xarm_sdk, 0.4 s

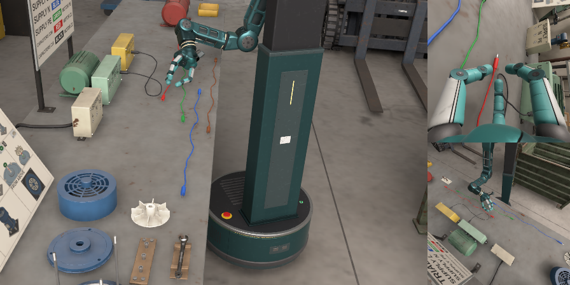R -18 441 59, -57 63 -53, 47 77 42, 28, tips 0 -22 152, 20 11 153, -19 11 153. Base. Camera -1762 945 815, 81 -32 -49, -34 -94 5
arm.set_servo_cartesian([-18.3, 441.3, 59.0, 141.4, -47.4, 179.2])
arm.set_gripper_position(160)
arm.move_thumb(0.0, -21.9, 152.1)
arm.move_index(19.7, 11.4, 152.7)
arm.move_middle(-19.0, 11.0, 152.6)
base.move(0.0, 0.0, 0.0)

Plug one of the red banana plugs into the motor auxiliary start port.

arm.set_servo_cartesian([-29.0, 465.9, 44.8, 141.4, -47.1, 191.0])
arm.set_gripper_position(161)
arm.move_index(19.2, 11.1, 152.6)
arm.move_middle(-18.5, 10.8, 152.6)
